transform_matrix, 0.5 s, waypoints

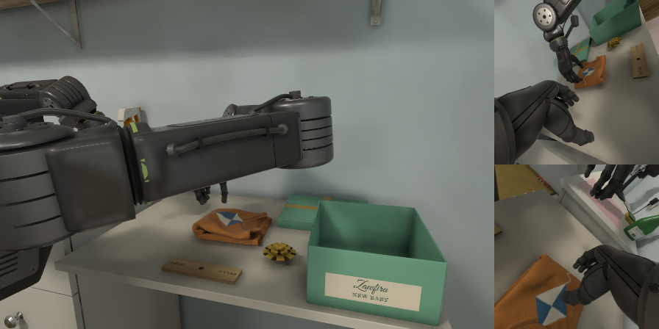R 513 -76 76, 3 -15 -99, -18 97 -15, 45, tips 13 11 105, 18 68 105, 3 69 106, -11 68 102, -23 70 92. L 382 73 152, 0 0 -100, -80 61 0, 59, tips 12 -3 105, 18 -75 106, 3 -75 105, -11 -76 103, -23 -77 91. Base. Camera -58 -512 326, 84 50 -22, 50 -86 -2
right matrix: -0.983 -0.182 0.027 0.513 -0.184 0.972 -0.147 -0.076 0.000 -0.149 -0.989 0.076; gripper: 0.045; thumb: 0.013 0.011 0.105; index: 0.018 0.068 0.105; middle: 0.003 0.069 0.106; ring: -0.011 0.068 0.102; little: -0.023 0.070 0.092
left matrix: -0.606 -0.795 0.004 0.382 -0.795 0.606 0.000 0.073 -0.002 -0.003 -1.000 0.152; gripper: 0.059; thumb: 0.012 -0.003 0.105; index: 0.018 -0.075 0.106; middle: 0.003 -0.075 0.105; ring: -0.011 -0.076 0.103; little: -0.023 -0.077 0.091
base: 0.000 0.000 0.000

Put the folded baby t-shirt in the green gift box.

right matrix: -0.978 -0.208 0.030 0.507 -0.210 0.969 -0.130 -0.060 -0.002 -0.133 -0.991 0.046; gripper: 0.038; thumb: 0.013 0.012 0.105; index: 0.018 0.065 0.106; middle: 0.003 0.066 0.105; ring: -0.011 0.067 0.102; little: -0.023 0.067 0.092
left matrix: -0.616 -0.788 -0.001 0.382 -0.788 0.616 0.007 0.073 -0.005 0.005 -1.000 0.152; thumb: 0.013 -0.004 0.105; ring: -0.011 -0.075 0.103; little: -0.023 -0.078 0.091
base: 0.000 0.000 0.001
